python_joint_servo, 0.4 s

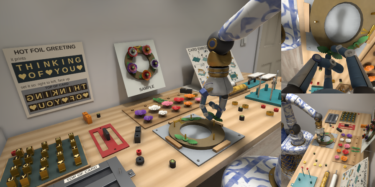R joints 4 -10 4 136 0 54 18, 320 -2 62, -1 0 -100, 94 -33 0, 26, tips 0 29 102, 15 8 148, -15 9 147. Torso joints 428. Base. Camera 6 460 344, 83 -45 -32, -50 -86 -9
arm.servo_j([0.077, -0.169, 0.068, 2.373, 0.008, 0.942, 0.320])
arm.gripper.move(0.026)
arm.move_thumb(0.000, 0.029, 0.102)
arm.move_index(0.015, 0.008, 0.148)
arm.move_middle(-0.015, 0.009, 0.147)
torso.move(0.428)
base.move(0.000, 0.000, 0.000)

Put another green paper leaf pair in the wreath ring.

arm.servo_j([0.079, -0.149, 0.067, 2.393, 0.007, 0.901, 0.323])
arm.gripper.move(0.012)
arm.move_index(0.010, 0.008, 0.146)
arm.move_middle(-0.011, 0.008, 0.146)
